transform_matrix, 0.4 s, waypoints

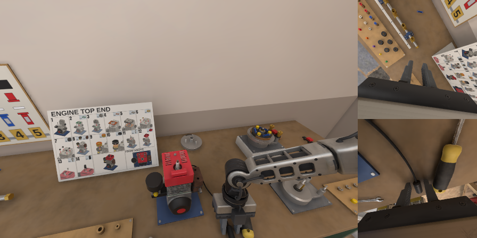R 267 -199 16, -29 3 -96, -11 -99 0, 33. L 415 513 316, 23 18 -96, 70 -72 3, 24. Base. Camera 128 -14 542, 82 -13 -55, -16 -99 0
right matrix: 0.952 -0.107 -0.287 0.267 -0.103 -0.994 0.030 -0.199 -0.288 0.000 -0.958 0.016; gripper: 0.033
left matrix: 0.679 0.697 0.228 0.415 0.673 -0.716 0.184 0.513 0.291 0.029 -0.956 0.316; gripper: 0.024
base: 0.000 0.000 0.000

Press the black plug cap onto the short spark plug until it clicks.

right matrix: 0.952 -0.108 -0.285 0.267 -0.103 -0.994 0.031 -0.199 -0.287 0.000 -0.958 0.016; gripper: 0.010
